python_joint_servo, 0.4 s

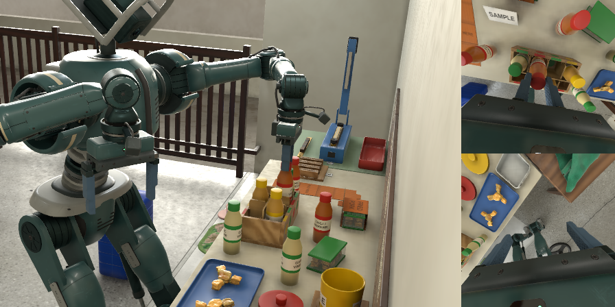R joints 108 72 -85 119 -74 107 -110, 359 -311 259, -1 -1 -100, -35 -94 1, 110. L joints 103 57 -98 112 -82 90 -110, 423 244 177, 1 0 -100, 27 -96 1, 27. Torso joints 367. Base. Camera 1011 -1000 703, -49 80 -35, 84 54 5
right.servo_j([1.882, 1.250, -1.485, 2.078, -1.293, 1.861, -1.914])
right.gripper.move(0.110)
left.servo_j([1.799, 0.994, -1.707, 1.955, -1.438, 1.568, -1.919])
left.gripper.move(0.027)
torso.move(0.367)
base.move(0.000, 0.000, 0.000)

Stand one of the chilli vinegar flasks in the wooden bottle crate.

left.servo_j([1.735, 0.997, -1.752, 1.968, -1.507, 1.490, -1.912])
left.gripper.move(0.023)
